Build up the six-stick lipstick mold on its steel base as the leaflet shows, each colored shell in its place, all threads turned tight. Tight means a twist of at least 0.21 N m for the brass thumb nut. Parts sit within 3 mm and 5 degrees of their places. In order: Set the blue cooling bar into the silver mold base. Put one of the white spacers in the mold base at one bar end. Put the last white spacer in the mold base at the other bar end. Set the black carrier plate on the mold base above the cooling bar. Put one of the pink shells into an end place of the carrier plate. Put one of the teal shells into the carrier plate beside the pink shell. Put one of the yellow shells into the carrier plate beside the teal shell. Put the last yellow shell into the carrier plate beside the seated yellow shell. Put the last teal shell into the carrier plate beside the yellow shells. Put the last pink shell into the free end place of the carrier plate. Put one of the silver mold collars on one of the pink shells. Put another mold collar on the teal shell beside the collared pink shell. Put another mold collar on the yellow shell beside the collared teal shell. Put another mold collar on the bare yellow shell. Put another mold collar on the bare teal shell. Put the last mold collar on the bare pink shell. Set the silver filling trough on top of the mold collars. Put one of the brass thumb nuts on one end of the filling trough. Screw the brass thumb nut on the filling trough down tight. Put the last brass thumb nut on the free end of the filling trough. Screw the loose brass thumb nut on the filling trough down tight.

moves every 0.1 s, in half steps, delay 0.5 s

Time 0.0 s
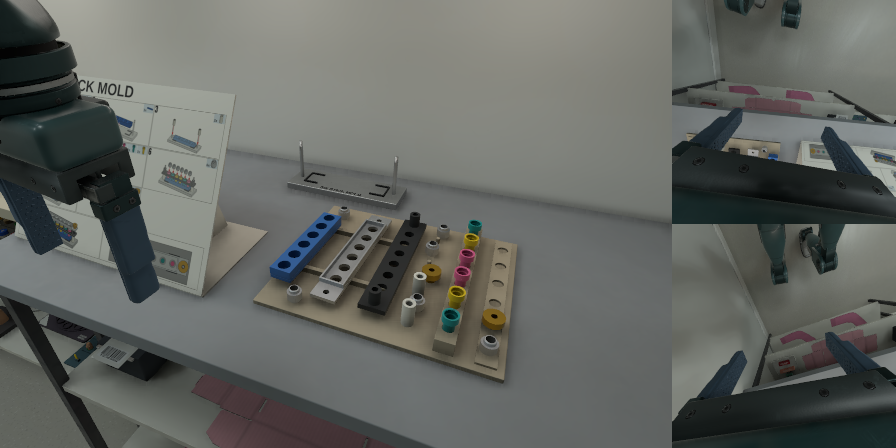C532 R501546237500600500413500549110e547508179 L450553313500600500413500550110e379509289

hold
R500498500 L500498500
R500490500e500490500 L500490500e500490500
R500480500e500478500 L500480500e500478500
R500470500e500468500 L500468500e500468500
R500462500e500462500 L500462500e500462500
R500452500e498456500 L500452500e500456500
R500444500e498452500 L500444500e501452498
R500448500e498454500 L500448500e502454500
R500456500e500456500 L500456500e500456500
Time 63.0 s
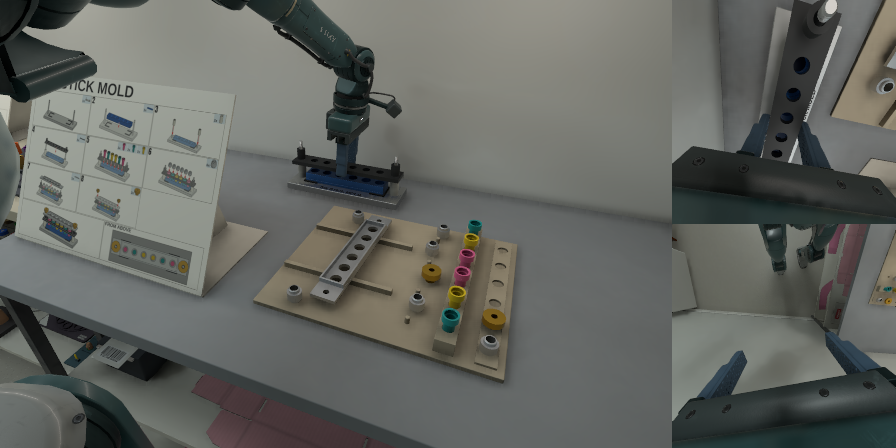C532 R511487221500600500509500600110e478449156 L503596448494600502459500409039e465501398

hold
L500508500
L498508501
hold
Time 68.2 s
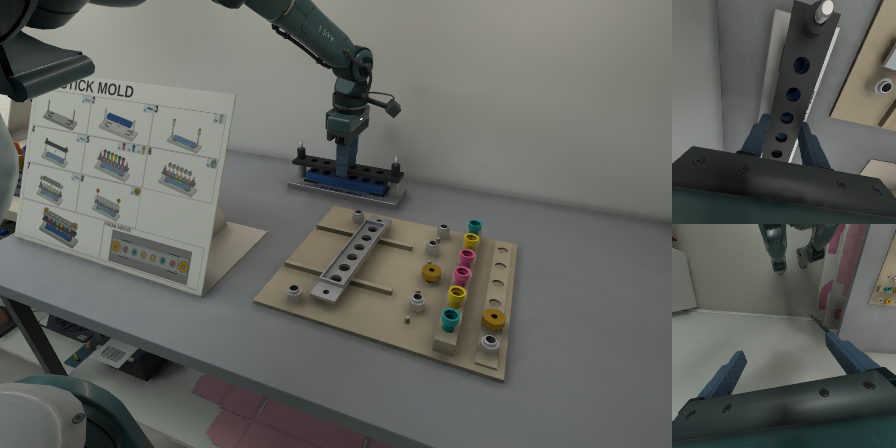C532 R511487221500600500509500600110e478449156 L503596448496600502459500409039e465501399

L505510493495498496500
L505508497
L504504498
L503502501495500496500
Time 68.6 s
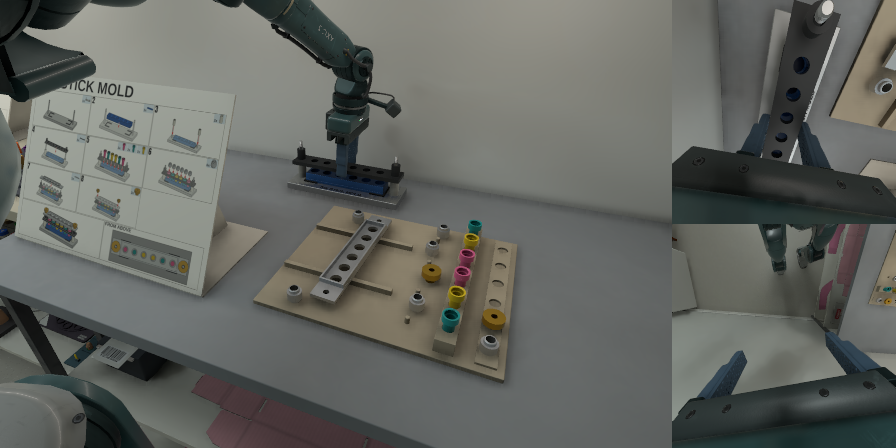C532 R511487221500600500509500600110e478449156 L503596448496600502459500409039e465500399

L503504501496502497500
L503506501498504496500
L502506499
hold
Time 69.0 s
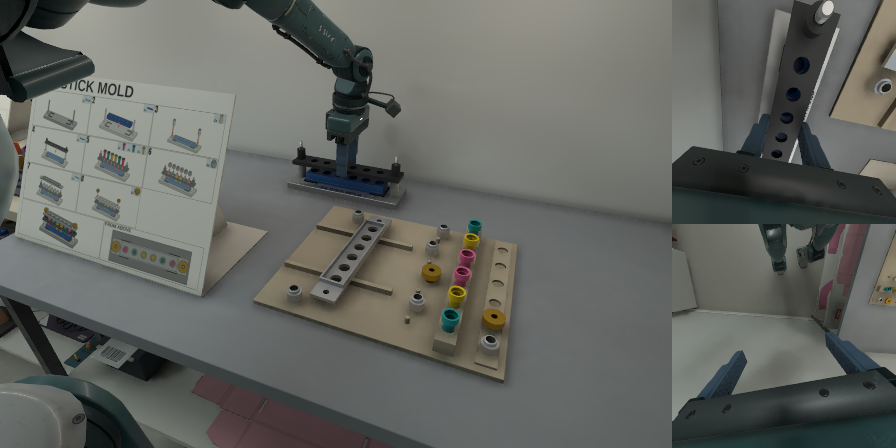C532 R511487221500600500509500600110e478449156 L504596448496600501459499409039e465501398

L501508497
hold
L498508496
L496506497
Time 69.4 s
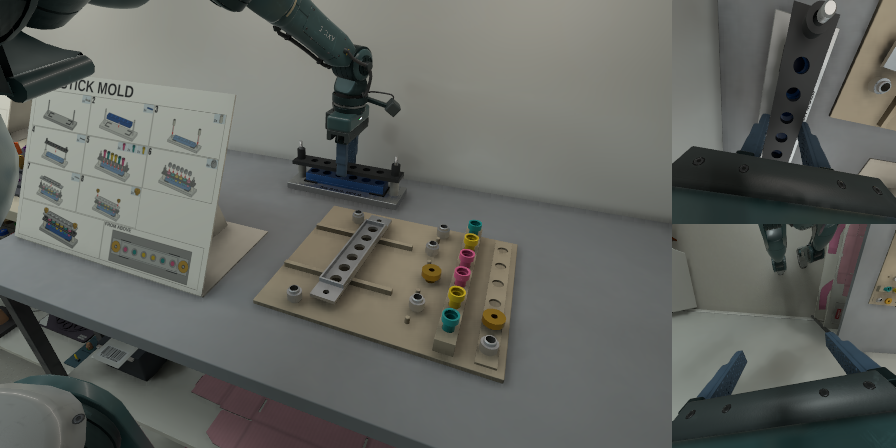C532 R511487221500600500509500600110e478449156 L504596448497600500459499409039e465501398

L495508496
hold
L491508496
L489506497
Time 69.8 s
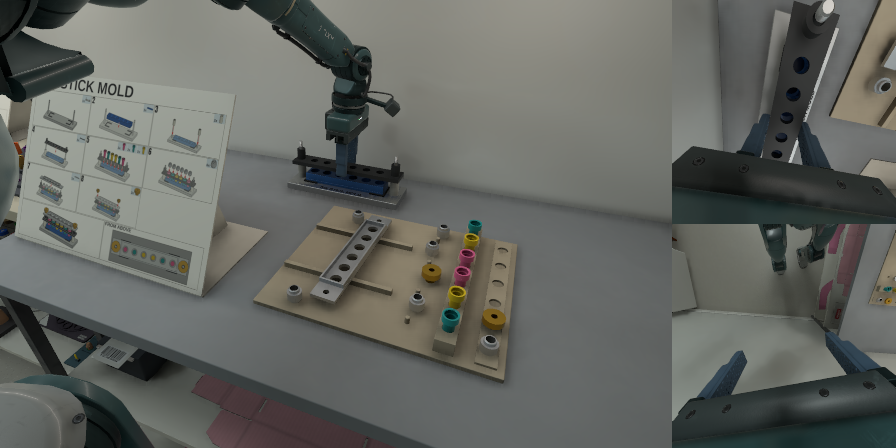C532 R511487221500600500509500600110e478449156 L503596448497600500458499409039e465501398

L488508495
L486508499498504501500
hold
L488508499498500501500
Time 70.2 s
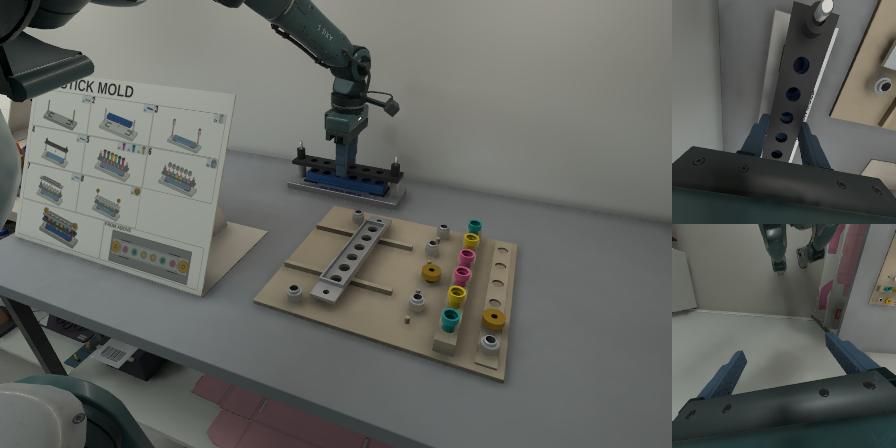C532 R512487221500600500509500600110e478449156 L503596448497600501458499409039e465501399

L491508500499496503500
L494508501498494501500
L496508502
L496506500
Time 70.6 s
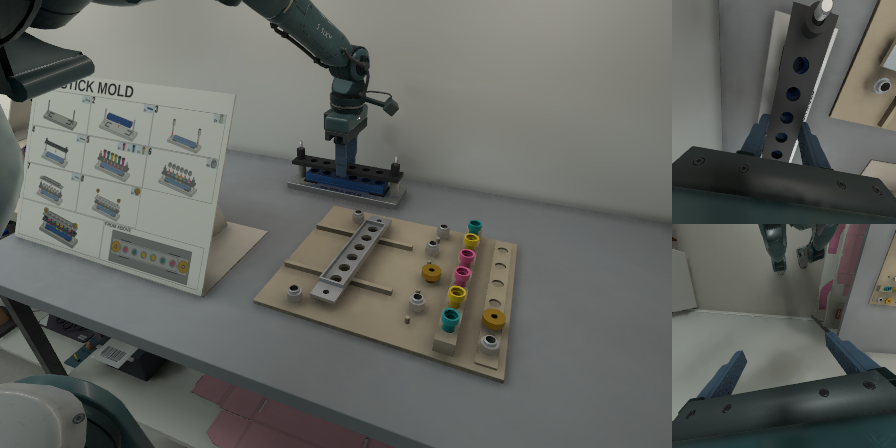C532 R512487221500600500509500600110e478449156 L503596448498600500459500409039e464500399

L492504502
L492502502
L493500504
L491502505
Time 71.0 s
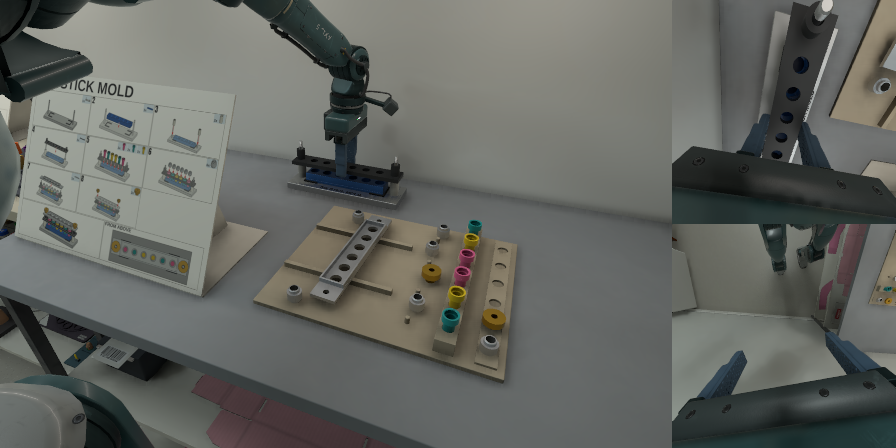C532 R512487221500600500509500600110e478449156 L503596448499600500459500409039e465501399

L492504506
L491504509
L492506511
L493506513
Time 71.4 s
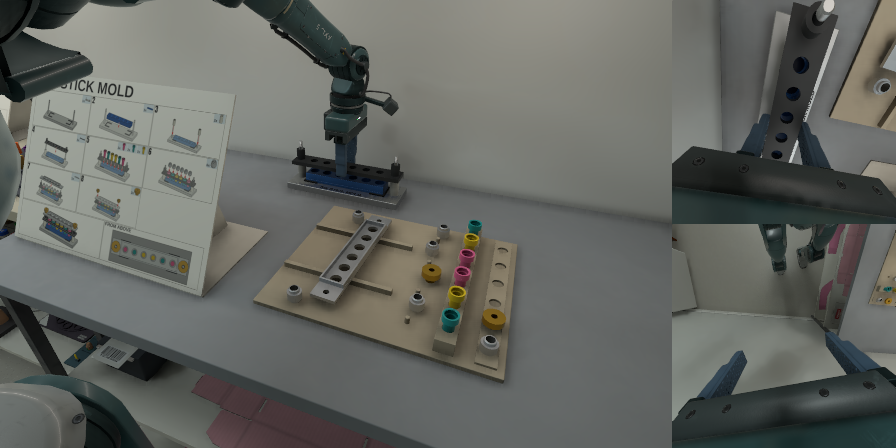C532 R512487221500600500509500600110e478450156 L503596448499600500459499409039e465500399

L494506514500498500500
L495506512501504502500
L495506507501508502500
L497504504
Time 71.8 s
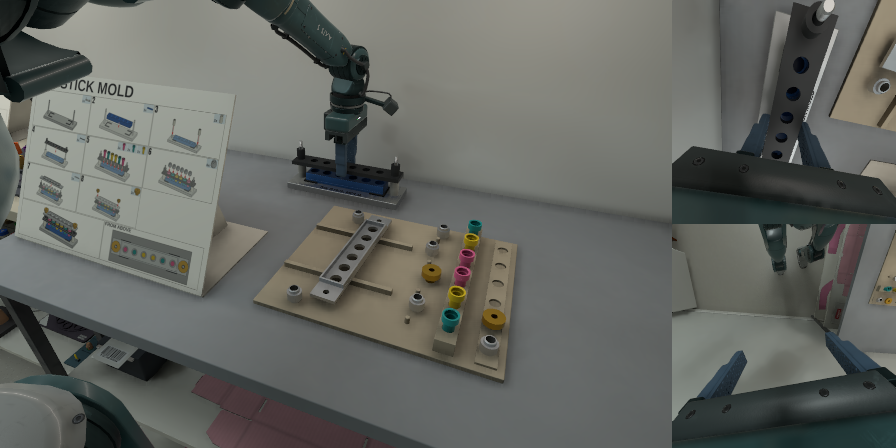C532 R512487220500600500509500600110e478449156 L503596448499600499459499409039e465501398

L497506499501504502500
L498506496501494502500
L499506494501484502500
L499506494499480503500
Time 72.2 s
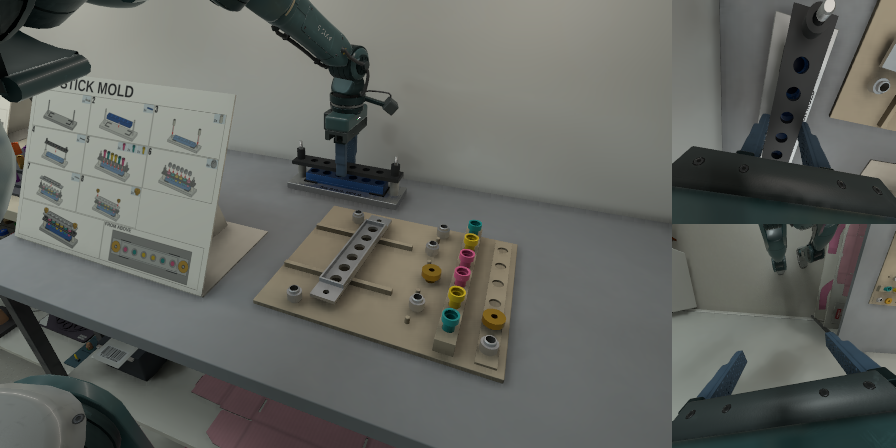C532 R511487220500600500509500600110e478449156 L503596448499600499459499409039e465502398

L499506494498484501500
L500506496498500501500
L500508496498510501500
L501508497498512501500
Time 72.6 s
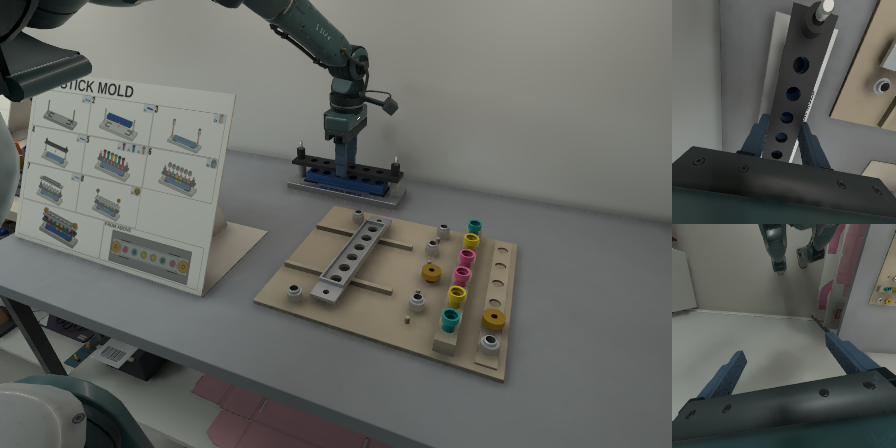C532 R511487221500600500509500600110e478449156 L503596448499600500460499408039e464500399

hold
L502508499
L504508498
L506508499
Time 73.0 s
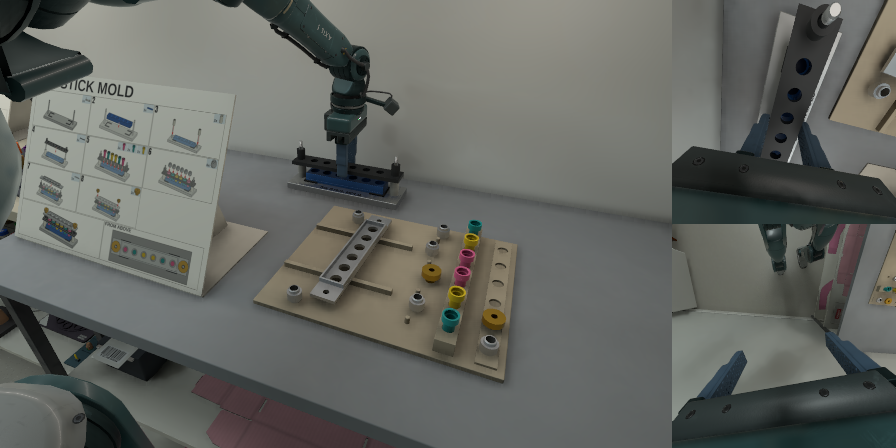C532 R511487221500600500509500600110e478449156 L504596448498600500462500408039e465501399

L509508500
hold
L512508501
L516508501
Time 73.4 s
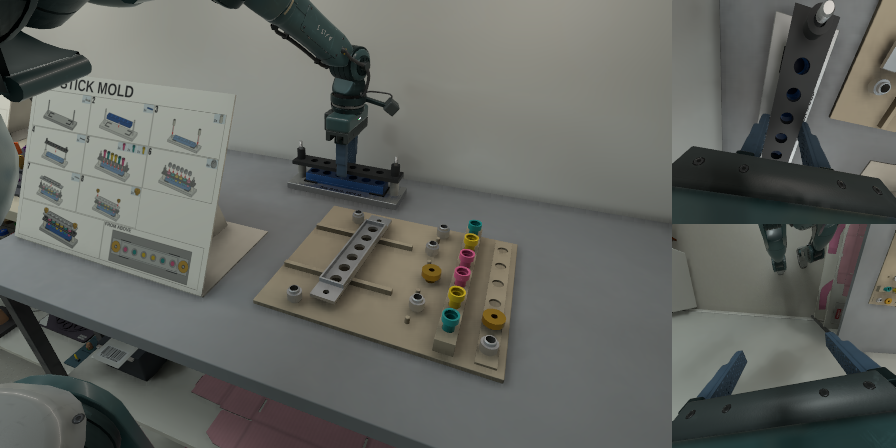C532 R511487221500600500509500600110e478449156 L504596448498600500459499409039e465501399

L518508500
L517508498499502498500
L513508495498496496500
L508508494498490496500
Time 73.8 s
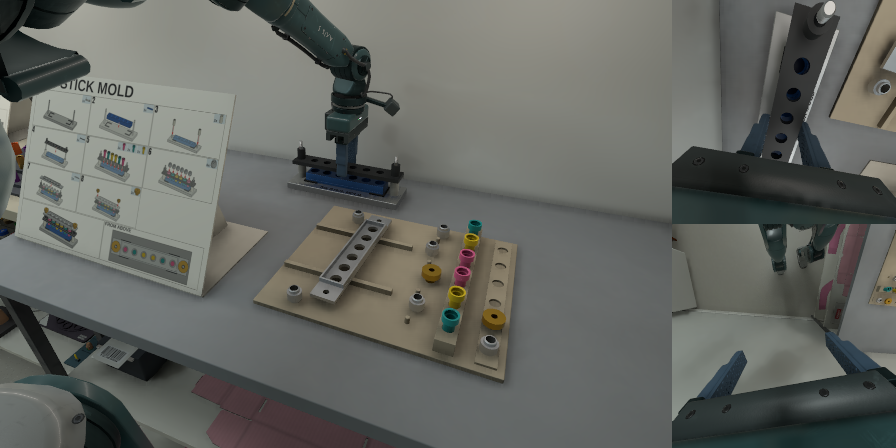C532 R511487221500600500509500600110e478449156 L504596448498600500459499409039e465502398

L505508493498488496500
L501508493498492496500
L499508494498502496500
L498508492499510498500
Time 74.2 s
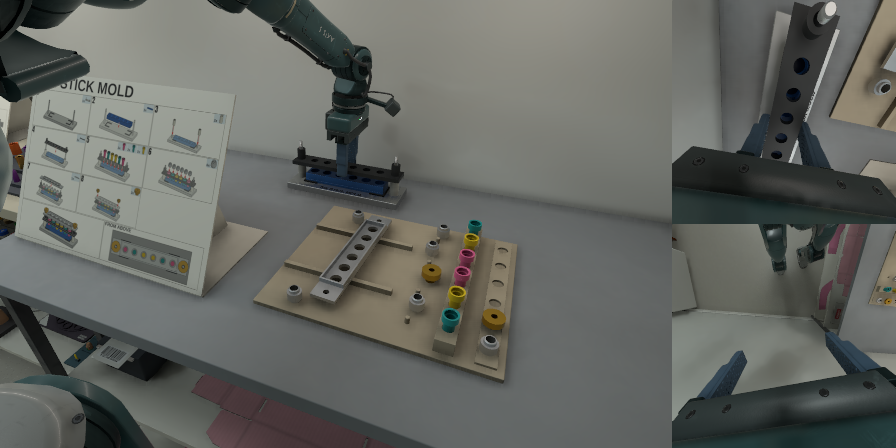C532 R511487221500600500509500600110e478449156 L504596448497600500459499409039e466502398

L497508495497510499500
L498508496497508499500
L499508498498500501500
L498510496498496501500
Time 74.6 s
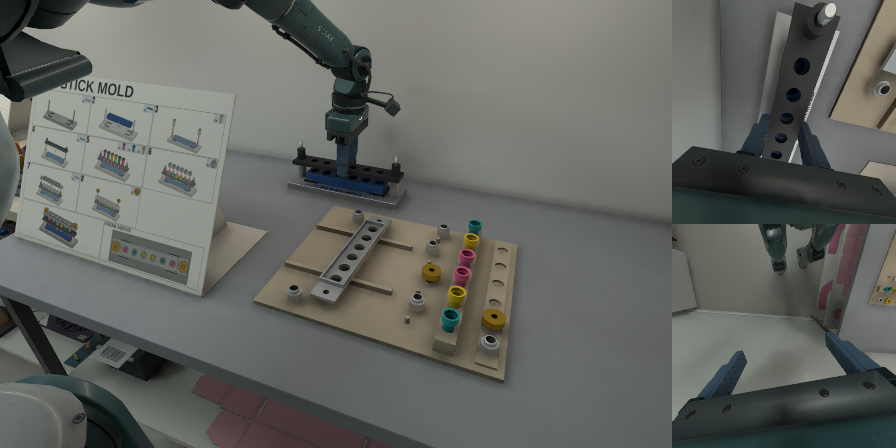C532 R511487221500600500509500600110e478449156 L504596448498600500460499408039e465500399

L499508494
L501508493498496501500
L503508492
L502510490
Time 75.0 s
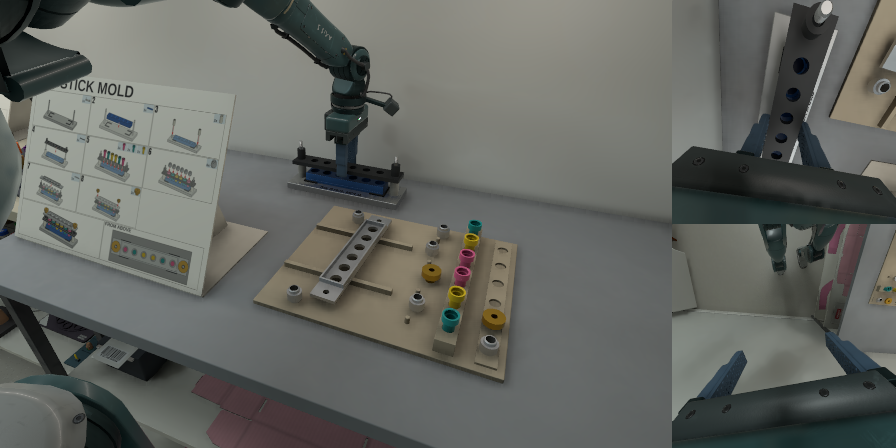C532 R511487221500600500509500600110e478449156 L504596448499600500459499409039e465500399

L502508487
L504508486
L505510484
L505510484498498501500
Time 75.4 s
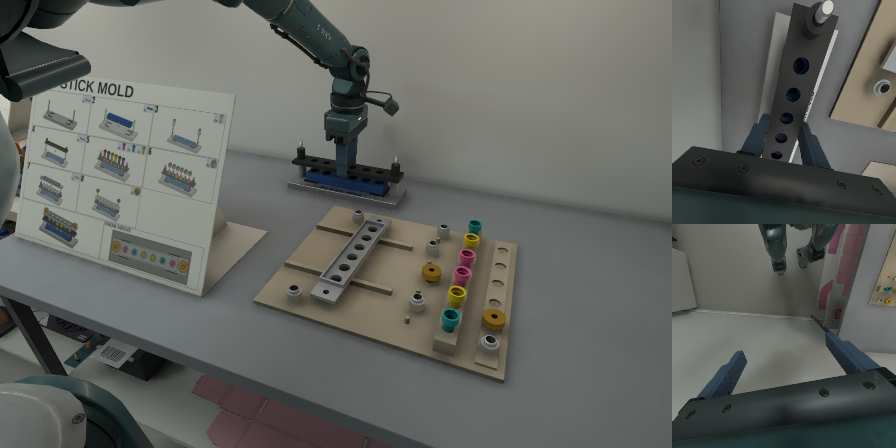C532 R511487221500600500509500600110e478449156 L504596448499600500459500409039e465500399

L506508486498506501500
L505510488498508501500
L503510494
L503510496498504501500
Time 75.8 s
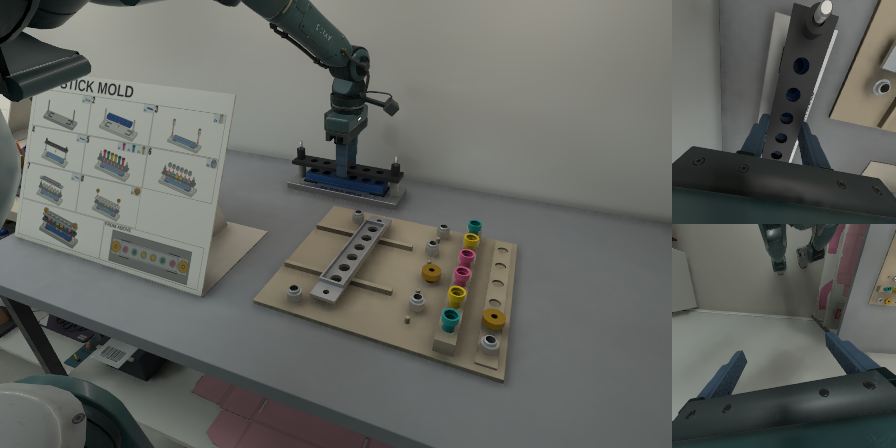C532 R511487221500600500509500600110e478449156 L504596448499600500459500409039e464500399

L502510499498494501500
L502510499498484501500
L500510500497482499500
L501510502497486499500
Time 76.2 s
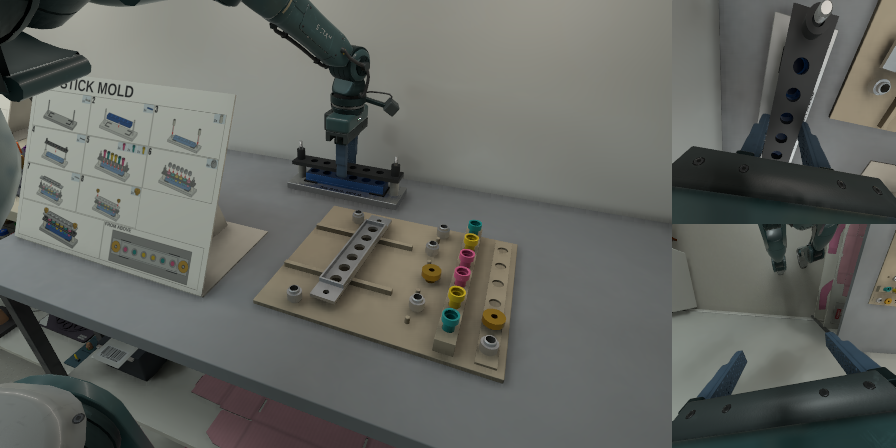C532 R511487221500600500509500600110e478449156 L504596448498600500459500409039e464500399

L500508500500500500500
L500508500500510500500
L500508500500510500500
L501508497
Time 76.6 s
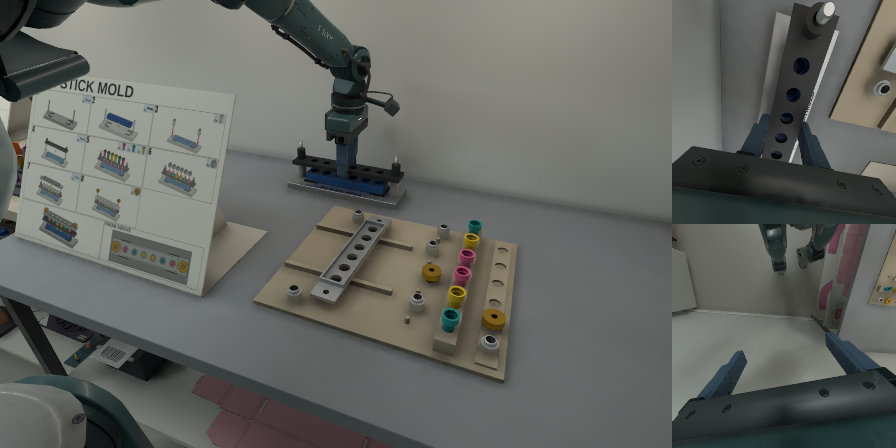C532 R511487220500600500509500600110e478449156 L504596448498600500460499408039e465501398

L500508496
L499508494
hold
L497508490
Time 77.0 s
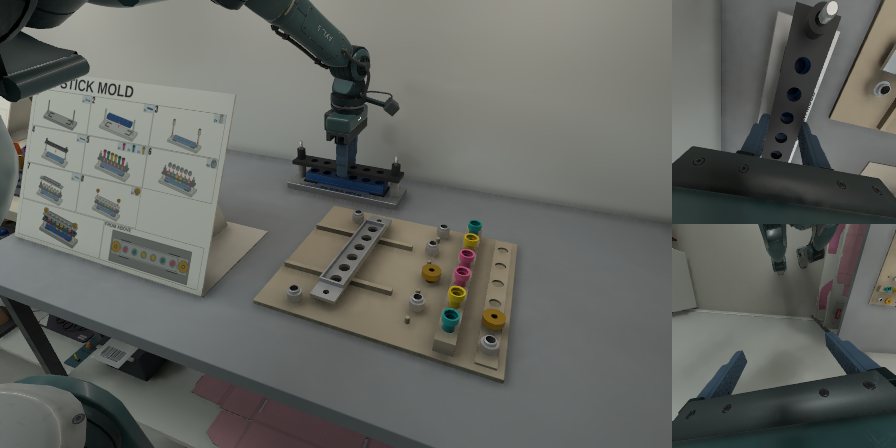C532 R511487221500600500509500600110e478450156 L504596448498600500460499408039e465501399

L496508488
L493508488
L493508486
hold
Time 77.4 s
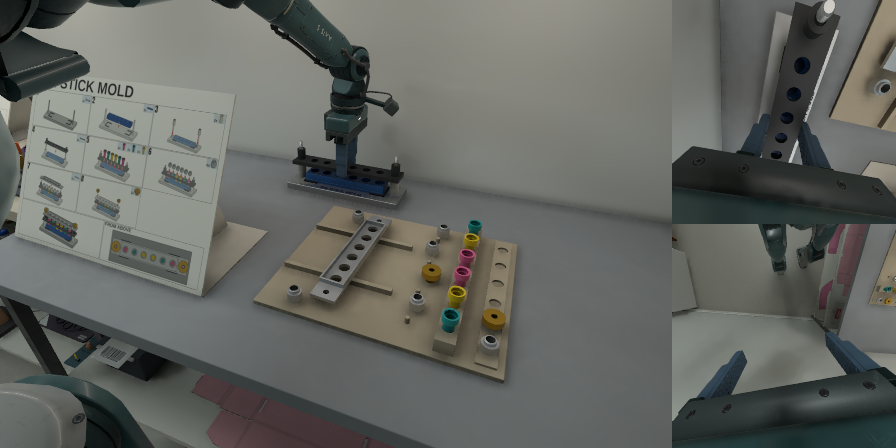C532 R511487221500600500509500600110e478449156 L503596448499600500459499409039e465501399

L494510489496498502500
L496510493496492502500
L500510496498486501500
L502510499498488501500
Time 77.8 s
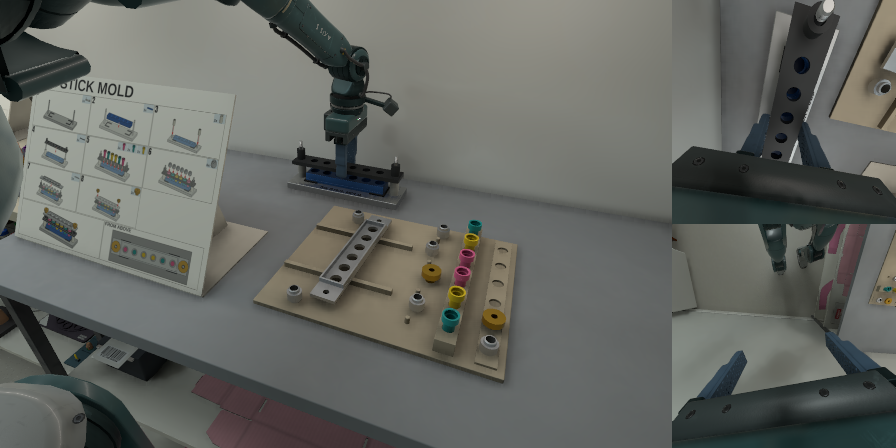C532 R512487221500600500509500600110e478449156 L503596448499600501460500408039e464499399

L503510501498500501500
L504510503498510501500
L504508503498512501500
hold
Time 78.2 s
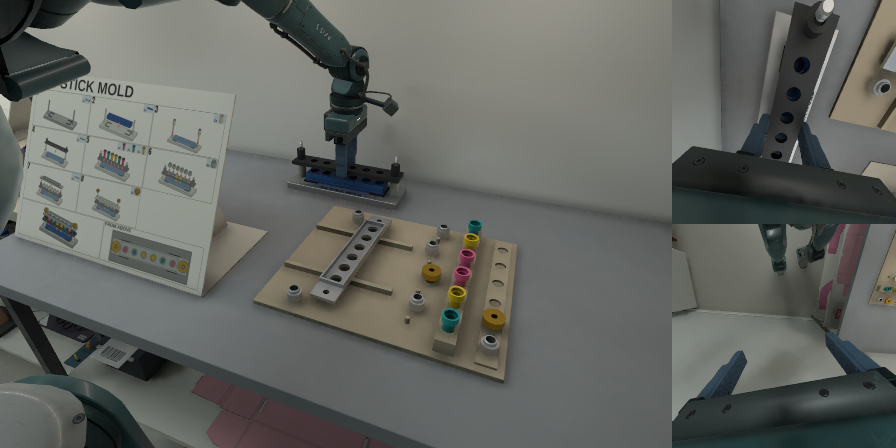C532 R512487221500600500509500600110e478449156 L503596448499600500460500408039e464500399

L501508502500502500500
L500508500500492500500
L502508499500488500500
hold
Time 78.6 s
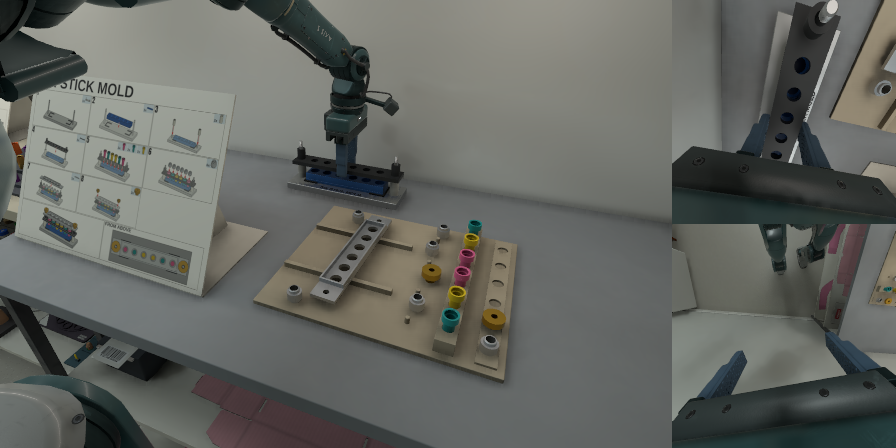C532 R511487220500600500509500600110e478449156 L504597448499600500460499408039e465502398

L503508501
hold
hold
L501502502500500500500
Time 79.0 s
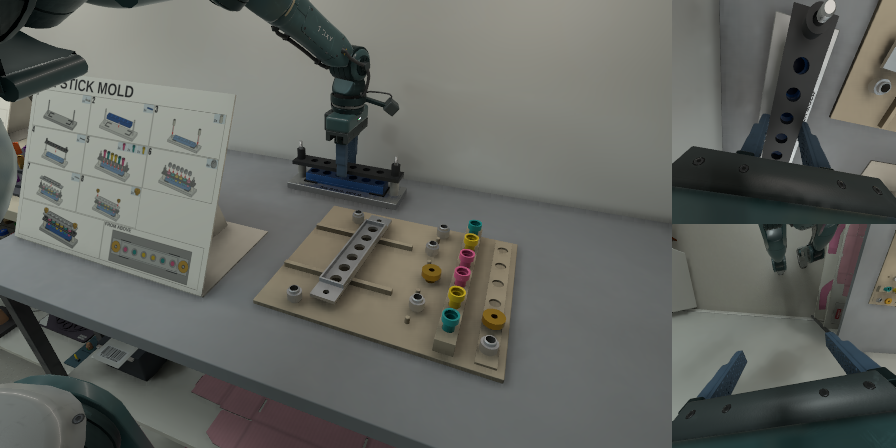C532 R511487221500600500509500600110e478449156 L504597448498600500459499409039e465501398

hold
hold
hold
L500500500500500500500
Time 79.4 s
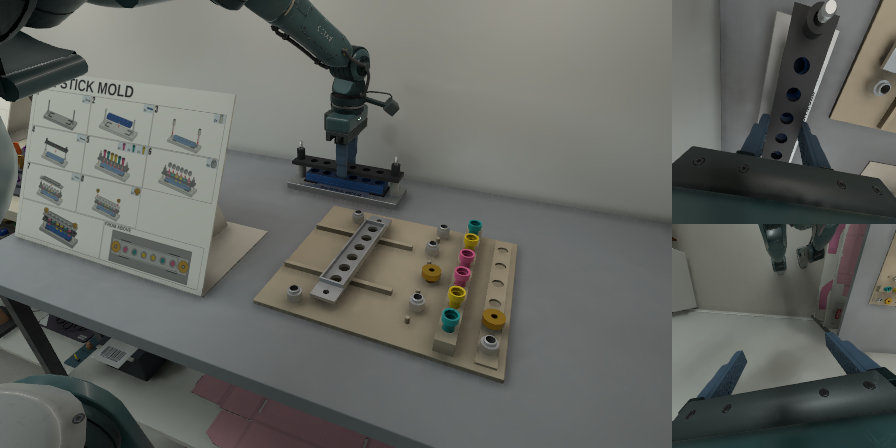C532 R511487221500600500509500600110e478449156 L504597448498600500460499408039e465501399

hold
hold
hold
L500500500500500500510
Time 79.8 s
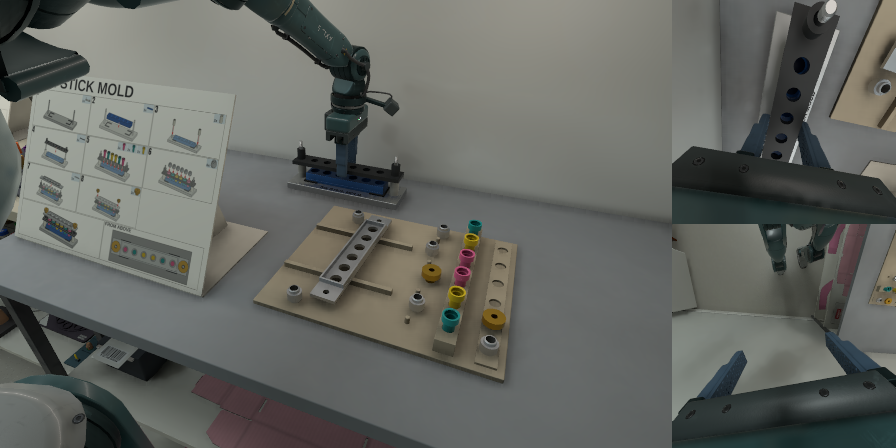C532 R511487221500600500509500600110e478450156 L504597448498600500460499409039e465501399

L500500500500500500508
hold
hold
hold
